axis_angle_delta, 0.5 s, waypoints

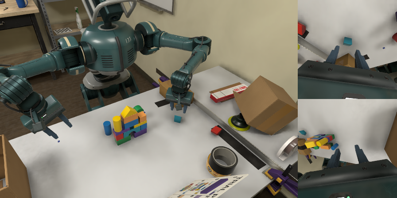R 448 -362 237, -5 31 -95, 16 -93 -32, 46. L 453 147 99, -16 20 -97, -79 -61 0, 50. Base. Camera 999 -353 744, -67 41 -63, 52 85 0

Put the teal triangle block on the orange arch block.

right position: 0.1 0.0 0.0
left position: -0.4 0.4 -6.2; rotation: 0.64 0.72 -0.26 1.0
base: 0.0 0.0 0.0
